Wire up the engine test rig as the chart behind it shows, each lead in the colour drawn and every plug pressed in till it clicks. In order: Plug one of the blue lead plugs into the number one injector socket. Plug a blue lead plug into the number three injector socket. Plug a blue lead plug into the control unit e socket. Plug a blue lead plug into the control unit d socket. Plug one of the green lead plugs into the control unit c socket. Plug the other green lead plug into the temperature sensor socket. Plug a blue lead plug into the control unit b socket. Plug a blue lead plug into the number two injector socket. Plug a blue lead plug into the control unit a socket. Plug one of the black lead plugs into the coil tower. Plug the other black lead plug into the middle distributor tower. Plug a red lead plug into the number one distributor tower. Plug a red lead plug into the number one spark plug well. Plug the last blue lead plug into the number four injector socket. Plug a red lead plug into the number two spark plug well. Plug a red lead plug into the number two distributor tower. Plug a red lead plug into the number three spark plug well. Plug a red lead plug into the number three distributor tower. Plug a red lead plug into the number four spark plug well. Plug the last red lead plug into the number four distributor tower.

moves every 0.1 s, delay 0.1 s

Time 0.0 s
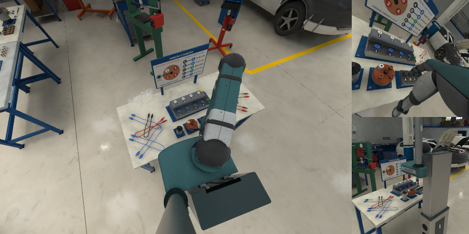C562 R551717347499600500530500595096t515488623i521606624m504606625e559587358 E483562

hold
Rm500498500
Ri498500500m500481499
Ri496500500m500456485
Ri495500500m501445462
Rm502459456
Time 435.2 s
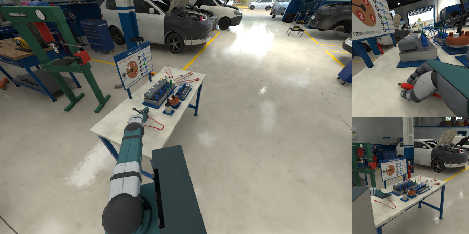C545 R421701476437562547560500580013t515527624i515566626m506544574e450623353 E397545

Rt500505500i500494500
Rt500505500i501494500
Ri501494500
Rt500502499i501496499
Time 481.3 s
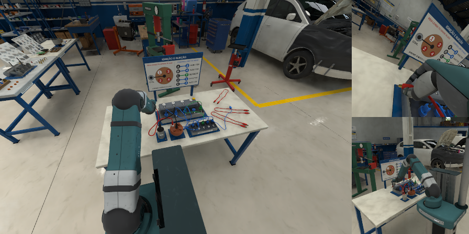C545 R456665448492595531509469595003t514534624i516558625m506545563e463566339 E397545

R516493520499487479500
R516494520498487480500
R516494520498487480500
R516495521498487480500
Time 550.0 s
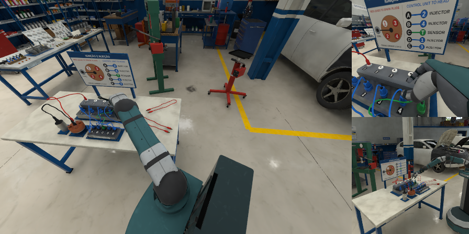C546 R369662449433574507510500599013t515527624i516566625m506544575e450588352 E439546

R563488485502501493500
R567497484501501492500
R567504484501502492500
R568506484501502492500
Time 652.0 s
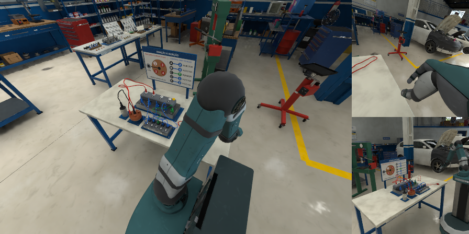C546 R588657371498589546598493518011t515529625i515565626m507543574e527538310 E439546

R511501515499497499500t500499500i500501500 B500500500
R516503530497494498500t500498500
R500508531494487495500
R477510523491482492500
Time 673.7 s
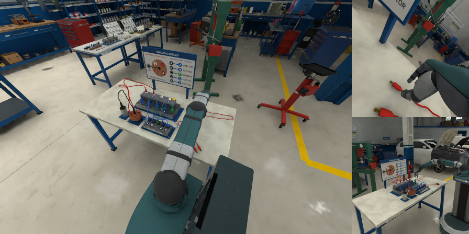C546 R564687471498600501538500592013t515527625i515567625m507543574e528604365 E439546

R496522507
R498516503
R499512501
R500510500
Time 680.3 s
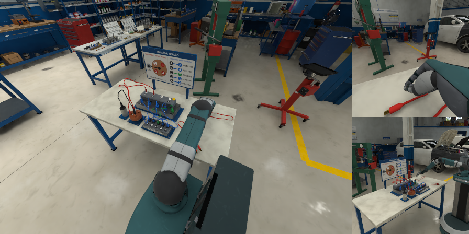C546 R577686472476574562591496540000t515543624i517553625m506544573e534597361 E439546

R546500474495502493500i501498499m500500497
R546500474495501493500m500500497
R546500474495501493500
R546501474495501493500
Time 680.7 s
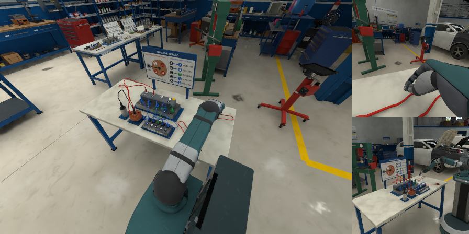C546 R598686460486581557592489538000t515543624i517554625m506544569e543596356 E439546

R546501475494502494500i500497499
R545504476495502494500t500503499
R543508477495501494500
R533516482496501496500
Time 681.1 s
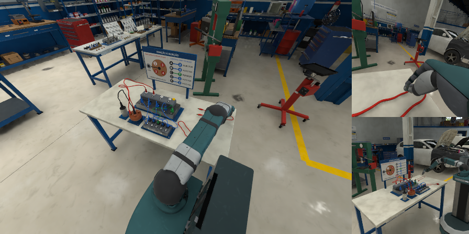C546 R616687450494586551591483538000t515543624i517554625m506544568e550600352 E439546

R521522488498501498500t501502499
R511523493
R507518496500501500500
R504513498
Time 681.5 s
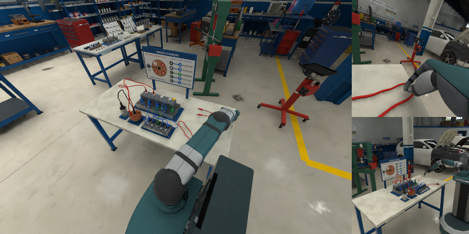C546 R624696445497587549591482537000t515542624i517554625m506544568e553608350 E439546

R503510498
R500507493
R497503485501501500500
R493500479
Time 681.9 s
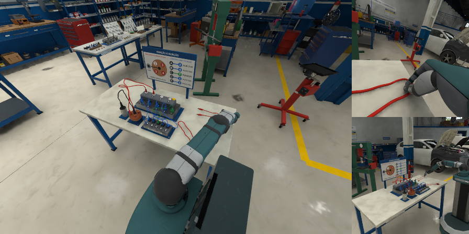C546 R625700443498587549592482536000t515542624i517554625m506544568e554608350 E439546

R492499478500501500500t501507498i501493498
R492500479500501500500t501513495i502487495m500500499
R491500479t502517493i503484493m500501498
R490500479500501500500m500500497
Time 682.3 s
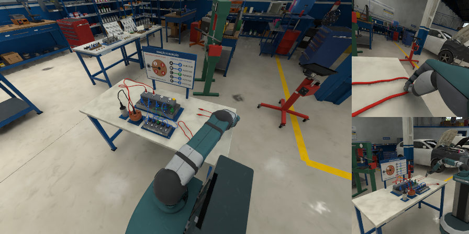C546 R622699436499587549592482534000t515543624i517553625m506544568e554601349 E439546

R489500480t502516494i502484493m500500497
R489501481m500500497
R488501481499501501500m500501498
R487501481
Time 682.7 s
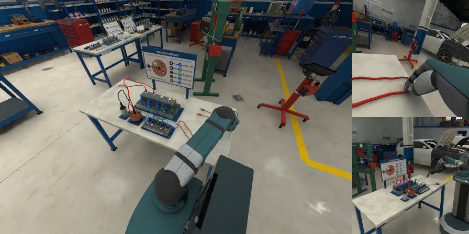C546 R618699426500587550592481533000t515544624i517553625m506544564e554592346 E439546

R486501481
R486501482
R486501483
R485501483
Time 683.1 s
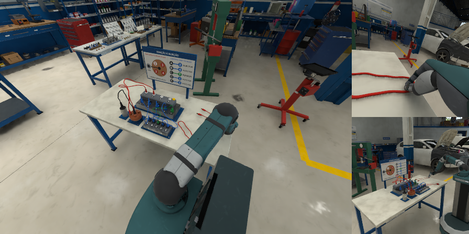C546 R612699419500587549593482532000t515544624i517553625m506545563e553587345 E439546

R484501483
R483501484
R483501485t502515494
R482501486
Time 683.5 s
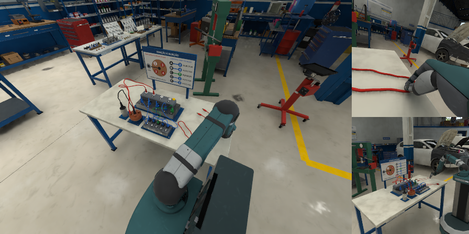C546 R606699412500587549593482532000t515545624i517553625m506545563e552582344 E439546

R482501486500499500500
R481501487
R481501488
R480501488500499500500
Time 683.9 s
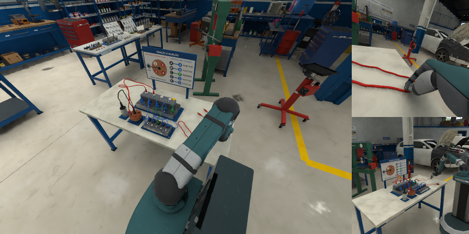C546 R598699406499587549593482533000t514545623i517553625m506545563e550579343 E439546

R480501489
R479501490499498500500
R479501491
R484501493
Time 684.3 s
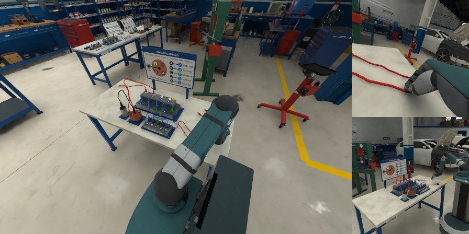C546 R592699402499587549592482535000t514545623i517553625m506545563e549576343 E439546

hold
R498501500500500500500
R499501501
R499500501
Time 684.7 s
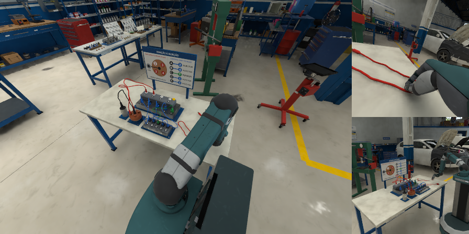C546 R588699400498587549592482536000t514545623i517553625m506545563e548575343 E439546

R498483506501500501500t503510496i502488495m500500501
R495459513501499502500t502498499i500499498m500499505
R484459529504499505500t501486501i499510500m500499509
R471480545507498509500t501484501i499513501m500499505
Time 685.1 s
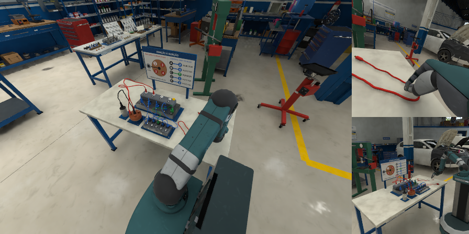C546 R585687406495586551592484536000t515541623i516555624m506544568e542567341 E439546

R463501556508498511500m500500502
R461507559508498512500i499506500m500500502
R464505552507499511500
R471504543506499509500
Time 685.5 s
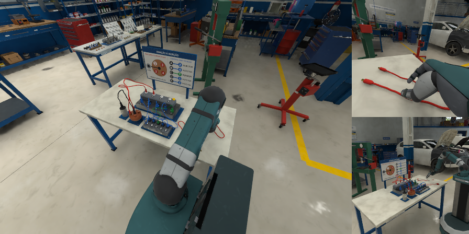C546 R570688428481578560593495537012t515528625i515566625m506544572e535572350 E439546

R478503533505500507500m500500502
R483503524503500505500
R489501514502500503500
R495500506
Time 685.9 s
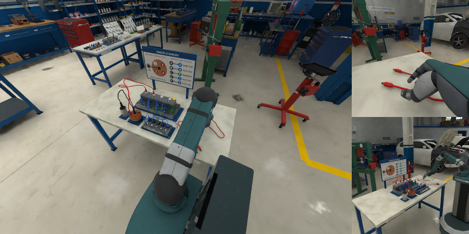C546 R563689438475574563593500537013t515527625i515567625m506544574e532575354 E439546

hold
hold
R497504516500498499500
R495508533499496499500
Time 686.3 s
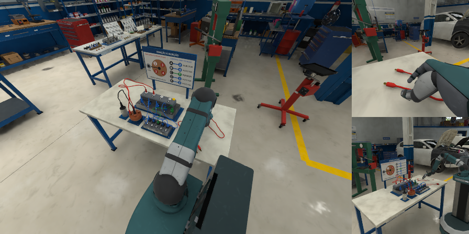C546 R562690441474573563593500538013t515527625i515567625m506544574e531577356 E439546

R494510540498495499500
R495510536498496500500
R496511527499497500500
R497513518
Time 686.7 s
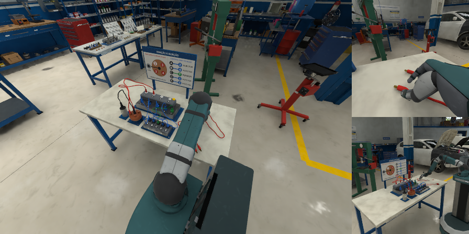C546 R560694455471575560590501543013t515527625i515567625m506544574e529584359 E439546

R499513509
R500512504
R500510501
R499509501
